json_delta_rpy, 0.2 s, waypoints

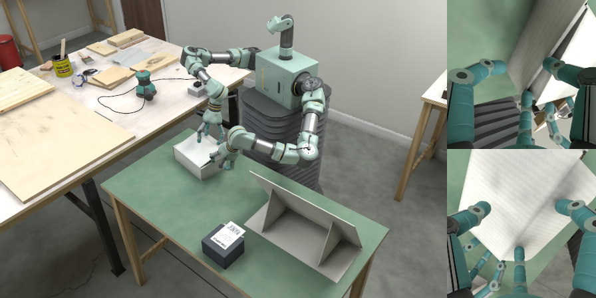R 496 -4 118, 31 2 -95, -95 -6 -32, 94, tips 0 -54 147, 50 29 147, -48 23 146. L 515 134 77, 3 -52 -86, 86 -42 29, 57, tips 0 41 146, 27 -16 145, -36 -10 145. Base. Camera 1279 1291 1236, -44 -65 -62, -81 58 -4

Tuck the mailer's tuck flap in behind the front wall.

{"right": {"position": {"x": -17.5, "y": -1.1, "z": -9.5}, "rotation": {"roll": 0.5, "pitch": -9.1, "yaw": -0.1}, "grip": 0.65, "thumb": {"thumb_x": 0.0, "thumb_y": -0.2, "thumb_z": 0.0}, "index": {"index_x": -2.4, "index_y": -0.8, "index_z": 0.0}, "middle": {"middle_x": 0.5, "middle_y": 3.8, "middle_z": -0.1}}, "left": {"position": {"x": -3.3, "y": -0.7, "z": -16.5}, "rotation": {"roll": 1.8, "pitch": 1.9, "yaw": -0.3}, "grip": 0.30, "thumb": {"thumb_x": 0.0, "thumb_y": -4.5, "thumb_z": 0.0}, "index": {"index_x": 2.6, "index_y": -1.6, "index_z": 1.0}, "middle": {"middle_x": 6.0, "middle_y": -7.0, "middle_z": 1.0}}}
